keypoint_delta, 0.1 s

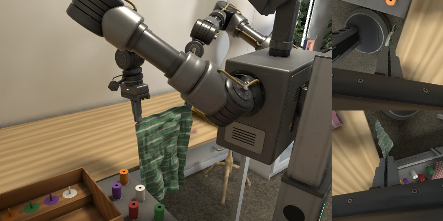R 101 398 1014, -7 97 -25, 62 -16 -77, 3. L -82 397 872, 13 99 -9, -60 15 79, 2. Base. Camera 1392, 1 39 92, 100 -4 0

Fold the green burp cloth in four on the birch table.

R496520504492502511498502503 L497521505497499503492502510 B500500500
